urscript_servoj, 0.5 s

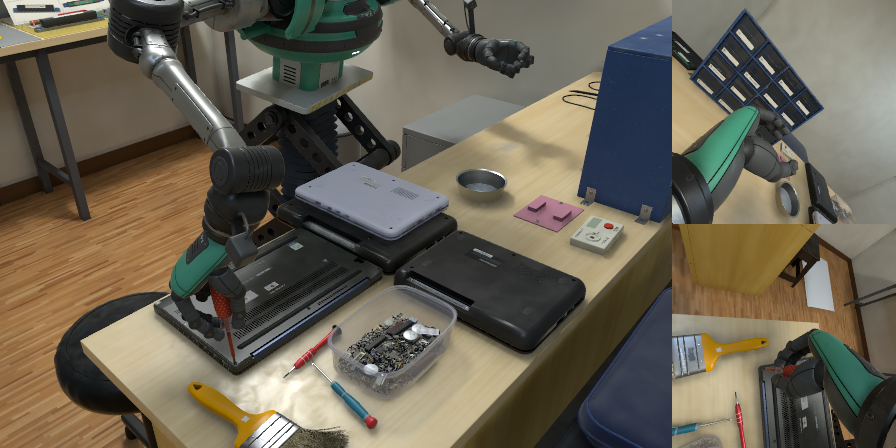R joints 16 94 -28 73 -96 88 -59, 317 -674 86, 13 25 -96, -75 -60 -27, 10, tips 17 33 124, 25 58 126, 5 56 125, -10 44 56, -22 42 50. L joints -66 58 31 138 41 22 95, 363 211 207, 37 -93 -2, -93 -36 -3, 42, tips 15 -18 124, 23 -75 126, 6 -75 125, -10 -40 66, -21 -39 60. Torso joints 228. Base. Camera 765 -1092 584, -47 72 -51, 84 54 -2
servoj([0.2708, 1.6331, -0.4913, 1.2657, -1.6677, 1.5272, -1.0321]) # right
rq_move(230) # right
set_thumb([0.017, 0.033, 0.124]) # right
set_index([0.025, 0.058, 0.126]) # right
set_middle([0.005, 0.056, 0.125]) # right
set_ring([-0.010, 0.044, 0.056]) # right
set_little([-0.022, 0.042, 0.050]) # right
servoj([-1.1541, 1.0201, 0.5467, 2.4015, 0.7124, 0.3853, 1.6585]) # left
rq_move(144) # left
set_thumb([0.015, -0.018, 0.124]) # left
set_index([0.023, -0.075, 0.126]) # left
set_middle([0.006, -0.075, 0.125]) # left
set_ring([-0.010, -0.040, 0.066]) # left
set_little([-0.021, -0.039, 0.060]) # left
set_torso([0.228])
set_base([0.000, 0.000, 0.0000])

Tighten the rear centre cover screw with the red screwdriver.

servoj([0.2680, 1.6452, -0.5009, 1.2764, -1.6513, 1.5189, -1.0284]) # right
rq_move(253) # right
set_thumb([0.016, 0.050, 0.118]) # right
set_index([0.022, 0.049, 0.122]) # right
set_middle([0.006, 0.050, 0.122]) # right
set_little([-0.021, 0.042, 0.050]) # right
rq_move(143) # left
set_thumb([0.015, -0.018, 0.125]) # left
set_ring([-0.010, -0.041, 0.066]) # left
set_base([0.000, 0.000, 0.0002])
